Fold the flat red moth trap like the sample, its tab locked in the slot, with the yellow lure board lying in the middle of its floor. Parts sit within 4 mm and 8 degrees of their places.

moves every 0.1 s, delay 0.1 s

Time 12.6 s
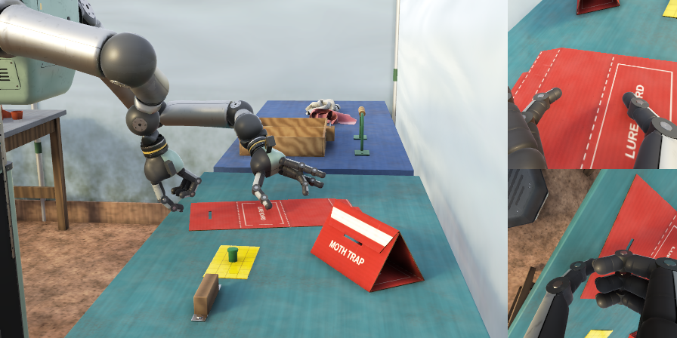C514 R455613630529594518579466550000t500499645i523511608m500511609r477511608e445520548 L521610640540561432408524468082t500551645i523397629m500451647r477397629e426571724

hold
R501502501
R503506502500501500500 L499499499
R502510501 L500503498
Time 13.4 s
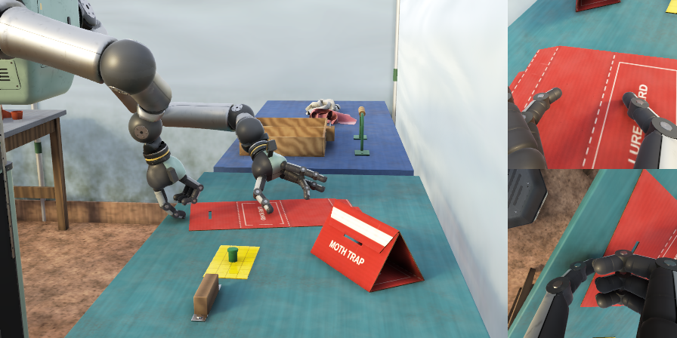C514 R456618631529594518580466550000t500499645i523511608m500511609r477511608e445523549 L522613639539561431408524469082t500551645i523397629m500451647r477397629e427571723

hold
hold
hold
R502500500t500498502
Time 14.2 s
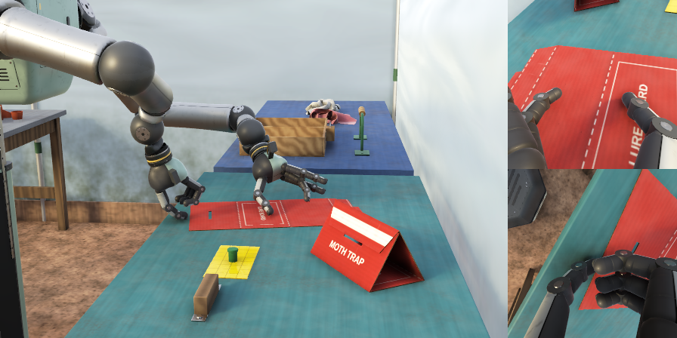C514 R457619631529594518580466550000t500501645i523511608m500511609r477511608e444524549 L522614639538561431408523469082t500550645i523397629m500451647r477397629e427571722

R506500499
R505498499 Lt500501500
R504497499
R502496499
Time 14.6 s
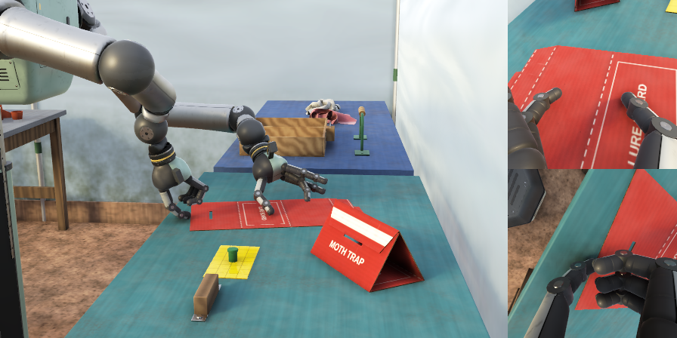C514 R459618631529594518580466550000t500499646i523511608m500511609r477511608e445523549 L522614639539561431408523469080t500549645i523397629m500451647r477397629e427571722

R501495499 Lt500503500
R501494500t500501499
R501493500501501499500t500502499e501494500 Lt500504500
R502489500502500497500t500503498
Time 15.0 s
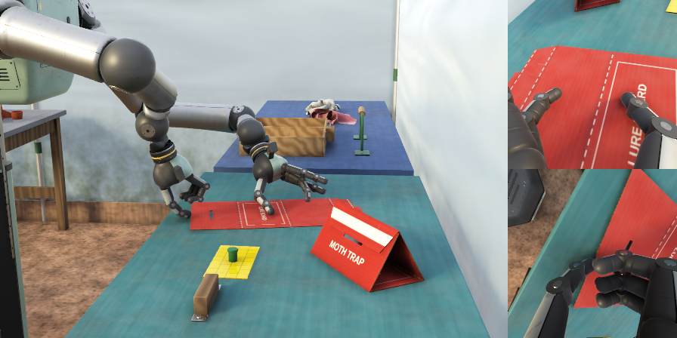C514 R460617631529594518580466550000t500497647i523511608m500511609r477511608e445522549 L522614638539561431408523469080t500549645i523397629m500451647r477397629e427571722

R503486500503500494500t500504498
R503484499505500491500t500505497 Lt500505500
R504484499507500488500t500506497
R505487499508500487500t500506497
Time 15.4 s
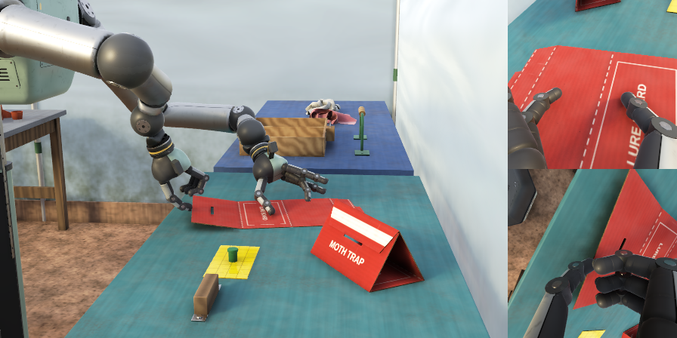C514 R461612631536591522577458548000t500496647i523511608m500511609r477511608e444520545 L523614639539561431408523468080t500549645i523397629m500451647r477397629e427571722

R505489499508500487500t500506497 Lt500506500
R506490499508500486500t500506497
R506491500509500486500e481506474 Lt500507500
R507491499508500487500t500504498e483504477
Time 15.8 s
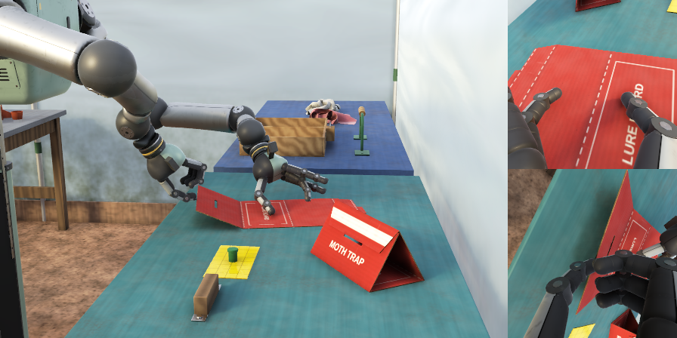C514 R463606632552579532568439542000t500500645i523511608m500511609r477511608e437523535 L522614639539561431408524468080t500549645i523397629m500451647r477397629e427571722

R508490499508499487500t500500501e483509482 Lt500507500
R509491500508499487500t500498501e483517486 Lt500507500
R510492499508500487500t500497502e483524491
R513492498507500488500e484524494 Lt500507499
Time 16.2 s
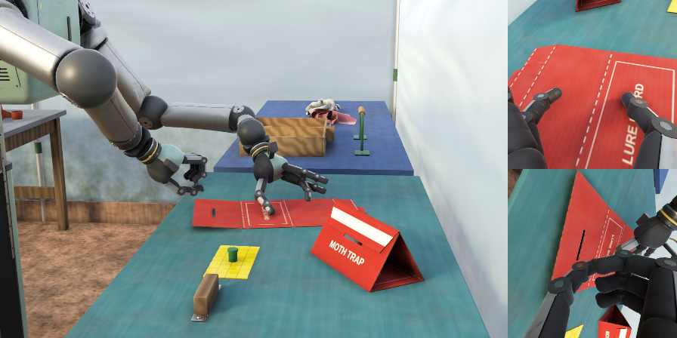C514 R467602632565565540555424534000t500502644i523511608m500511609r477511608e430527527 L523614639539561431408523468081t500550645i523397629m500451647r477397629e427571722

R515493499506500490500 Lt500507499
R517494500504500493500
R518495502503500496500 Lt500507499
R518496502
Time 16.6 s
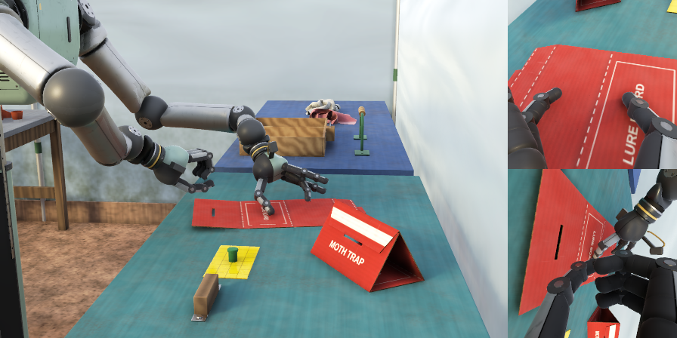C514 R473599631573552545544415527000t500500645i523511608m500511609r477511608e426533525 L523614639539561431408524468082t500550645i523397629m500451647r477397629e427571722

R513497501
R500502499e502500503
R486508499
R479514503e490523503
